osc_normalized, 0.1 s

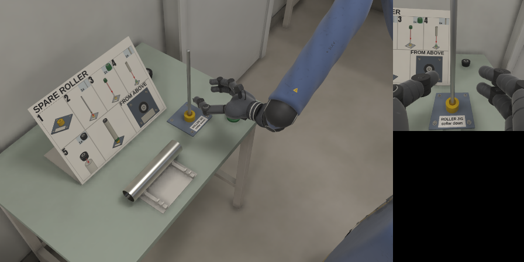R 763 144 169, 93 29 -23, 29 -96 -2, 63, tips 0 -44 176, 15 42 178, -15 42 178. Base. Camera -38 702 1170, 53 -34 -77, -54 -84 0

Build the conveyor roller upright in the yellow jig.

[-0.048, -0.080, -0.024, -0.030, 0.111, -0.018, 0.14, 0.000, 0.000, 0.000, 0.000, 0.000, 0.000, 0.000, 0.000, 0.000, 0.000, 0.000, 0.000]
